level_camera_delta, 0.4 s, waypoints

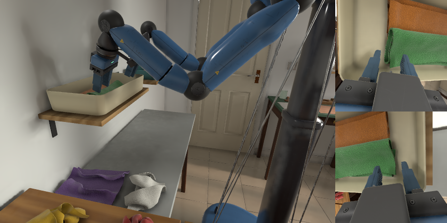R -181 162 946, -41 90 -13, 14 20 97, 44. L -238 162 692, -31 90 29, 29 -20 94, 44. Base. Camera 577, 1 35 94, 100 -2 0

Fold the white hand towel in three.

R547454488511502525500 L547454490500497527500 B500500500
